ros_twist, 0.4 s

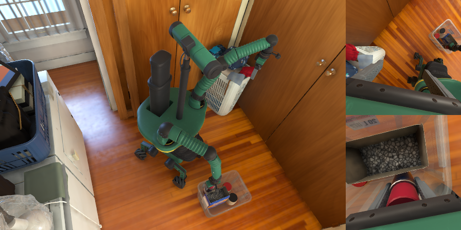R 481 -132 220, 0 -1 -100, -54 -84 1, 63. L 339 450 1008, 0 0 -100, 0 -100 0, 110. Base. Camera 483 -815 2078, -30 48 -82, 81 58 5

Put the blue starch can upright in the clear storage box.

right_twist: {linear: {x: 0.004, y: -0.004, z: -0.114}, angular: {x: 0.01, y: 0.00, z: 0.00}}
right_gripper: {position: 0.053}
left_twist: {linear: {x: 0.000, y: 0.000, z: 0.000}, angular: {x: 0.00, y: 0.00, z: 0.00}}
left_gripper: {position: 0.110}
cmd_vel: {linear: {x: 0.000, y: 0.000}, angular: {z: 0.000}}
